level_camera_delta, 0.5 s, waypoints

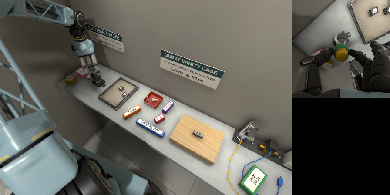R -364 588 736, -1 100 0, 33 0 -94, 44, tips 0 -34 175, 30 95 177, 0 32 178, -30 96 176. Camera 745, -4 78 62, 100 5 0

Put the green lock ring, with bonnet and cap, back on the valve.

R500502499499495500506t500496500i500501499m500503501r500500500
